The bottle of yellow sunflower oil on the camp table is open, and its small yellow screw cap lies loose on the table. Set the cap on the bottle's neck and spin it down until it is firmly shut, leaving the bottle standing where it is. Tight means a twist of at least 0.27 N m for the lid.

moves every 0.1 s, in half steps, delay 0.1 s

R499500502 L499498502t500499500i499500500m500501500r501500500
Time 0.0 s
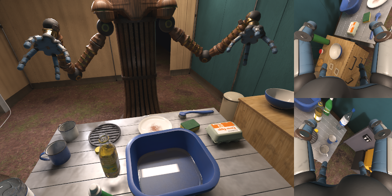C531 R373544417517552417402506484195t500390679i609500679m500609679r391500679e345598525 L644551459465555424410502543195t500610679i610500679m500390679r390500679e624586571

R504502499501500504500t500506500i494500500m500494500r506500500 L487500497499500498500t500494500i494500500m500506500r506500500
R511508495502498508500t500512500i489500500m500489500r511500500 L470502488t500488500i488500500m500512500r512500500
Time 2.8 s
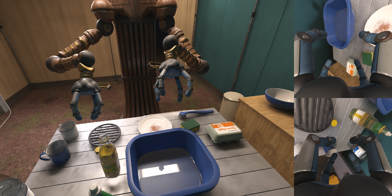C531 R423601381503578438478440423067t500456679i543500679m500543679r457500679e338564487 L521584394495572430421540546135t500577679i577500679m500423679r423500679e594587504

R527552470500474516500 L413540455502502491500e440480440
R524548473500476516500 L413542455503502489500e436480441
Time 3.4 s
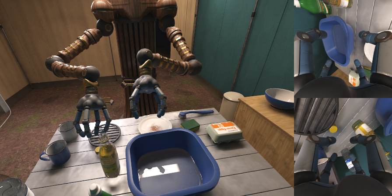C531 R430616371505579439505438421067t500456679i543500679m500543679r457500679e344562480 L493598379503574433426547548135t500577679i577500679m500423679r423500679e573580484

R508516492500500500500 L454524475500502500500e457490479
L466518480
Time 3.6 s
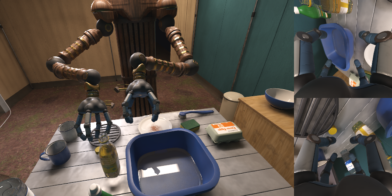C531 R430619370505579438506438422067t500456679i543500679m500543679r457500679e345563479 L486601376504574433426547548135t500577679i577500679m500423679r423500679e567579481

R502498501 L480510489
R503498503 L493504498
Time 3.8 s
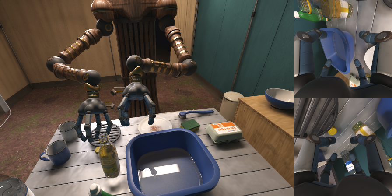C531 R431620369505579439506438421067t500456679i543500679m500543679r457500679e346563478 L482603374504574433427547549135t500577679i577500679m500423679r423500679e563578479

L502500501500500500500
hold
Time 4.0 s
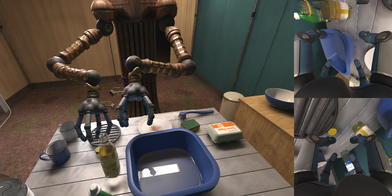C531 R431620370505579439506438421067t500456679i543500679m500543679r457500679e346563479 L482604373504574433427547549135t500577679i577500679m500423679r423500679e562578479

hold
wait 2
R501494504 L504496505
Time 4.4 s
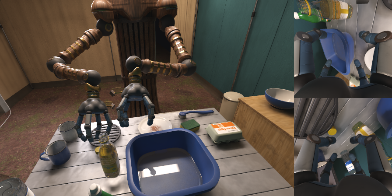C531 R431620370505579439506438421067t500456679i543500679m500543679r457500679e346563478 L482604373504574433427547549135t500577679i577500679m500423679r423500679e562578479

hold
hold
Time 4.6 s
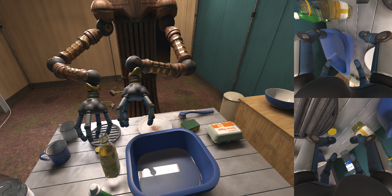C531 R431620370505579439506438421067t500456679i543500679m500543679r457500679e346563479 L482604374504574433427547549135t500577679i577500679m500423679r423500679e562578479

L502498501
hold
R502500501
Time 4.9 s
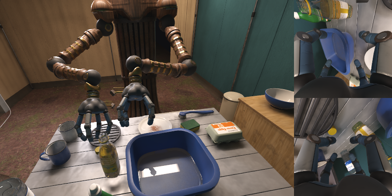C531 R431619370505579439506438421067t500456679i543500679m500543679r457500679e346563479 L482603374504574433427547549135t500577679i577500679m500423679r423500679e562578479

R502508493
R503520487
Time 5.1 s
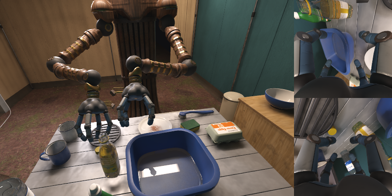C531 R431620369505579439506438421067t500456679i543500679m500543679r457500679e346563479 L482603374504574433427547549135t500577679i577500679m500423679r423500679e562578479

R503528481
R502534477
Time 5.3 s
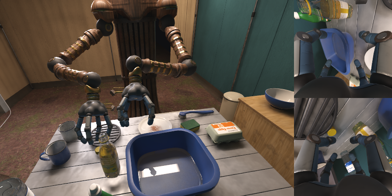C531 R431623367505579439506438421067t500456679i543500679m500543679r457500679e347564478 L482603374504574433427547549135t500577679i577500679m500423679r423500679e562578479

R501534479
R503532487
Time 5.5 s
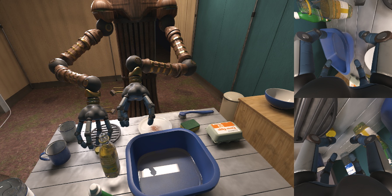C531 R431627364505579439506439421067t500456679i543500679m500543679r457500679e349566477 L482603374504574433427547549135t500577679i577500679m500423679r423500679e562578479

R503526495e511506493
R499518498e507502494
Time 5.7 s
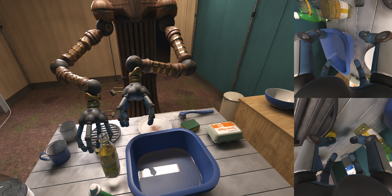C531 R431630363505579439506439421067t500456679i543500679m500543679r457500679e351567477 L482603374504574433427547549135t500577679i577500679m500423679r423500679e562578479

R495508491e509500494
R490502480
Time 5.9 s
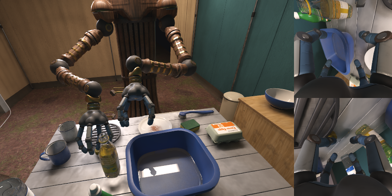C531 R431632362505579439506438421064t500459678i543500679m500543679r457500679e351567477 L482603374504574433427547549135t500577679i577500679m500423679r423500679e562578479

R486500473t500496501
R485502469
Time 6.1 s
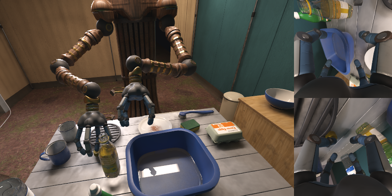C531 R430632360505579439506439421064t500459678i543500679m500543679r457500679e352567476 L482603374504574433427547549135t500577679i577500679m500423679r423500679e562578479

R488500472t500495502
R489496476t500494502
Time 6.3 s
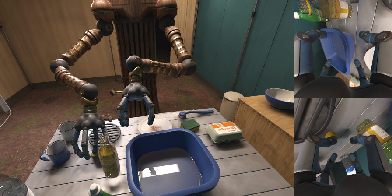C531 R428632356505579439506439421064t500460677i543500679m500543679r457500679e352566475 L482603374504574433427547549135t500577679i577500679m500423679r423500679e562578479

R494486487t500493502
R499478496501498502500t500494502
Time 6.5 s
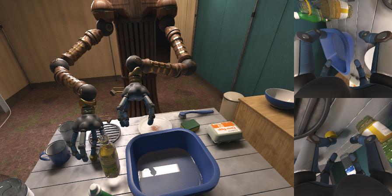C531 R427631354505579439506439421066t500458678i543500679m500543679r457500679e353565474 L482603374504574433427547549135t500577679i577500679m500423679r423500679e562578479

R502482506510494506500
R501490510521490509500t500502500e511456466
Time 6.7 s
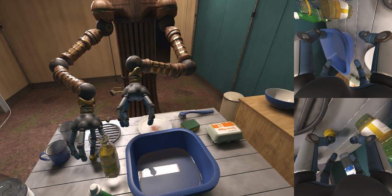C531 R427630354505580440507440420071t500453680i543500679m500543679r457500679e353564473 L482604373504574433427547549135t500577679i577500679m500423679r423500679e562578479

R501496510527488509500t500503499e519450457
R501498510530488511500t500503499e530454457
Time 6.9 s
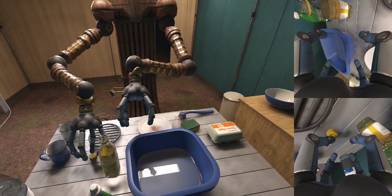C531 R427629355504585448513448416070t500454680i543500679m500543679r457500679e353560470 L482603374504574433427547549135t500577679i577500679m500423679r423500679e562578479

R501500512532486510500e538462457
R501500510534486509500e544464457
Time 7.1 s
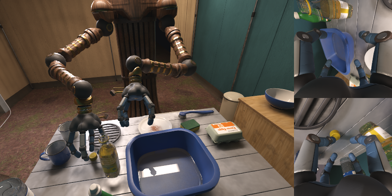C531 R427630356503591458519458411068t500456679i543500679m500543679r457500679e356555466 L482603373504574433427547549135t500577679i577500679m500423679r423500679e562578479

R501502510533486508500e549470458
R502502508533486508500
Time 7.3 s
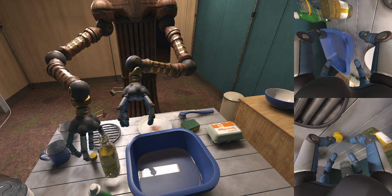C531 R427630358502595470525470408068t500456679i543500679m500543679r457500679e359551462 L482603374504574433427547549135t500577679i577500679m500423679r423500679e562578479

R500504508533484506500
R502504508530484504500
